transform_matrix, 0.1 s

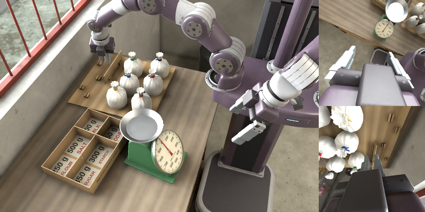R -3 -705 974, -15 -6 -99, 27 -96 2, 16. L 362 -115 1197, 10 -46 -88, -98 -22 0, 94. Base. Camera 921 -148 1862, -63 -21 -75, -31 95 -1
right matrix: 0.952 0.266 -0.150 -0.003 0.259 -0.964 -0.064 -0.705 -0.161 0.022 -0.987 0.974; gripper: 0.016
left matrix: 0.195 -0.976 0.100 0.362 -0.862 -0.219 -0.457 -0.115 0.468 0.003 -0.884 1.197; gripper: 0.094
base: 0.000 0.000 0.000

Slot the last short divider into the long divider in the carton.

right matrix: 0.977 0.107 -0.186 -0.048 0.097 -0.993 -0.059 -0.721 -0.191 0.040 -0.981 0.967
left matrix: 0.195 -0.976 0.100 0.362 -0.863 -0.219 -0.456 -0.115 0.467 0.002 -0.884 1.197
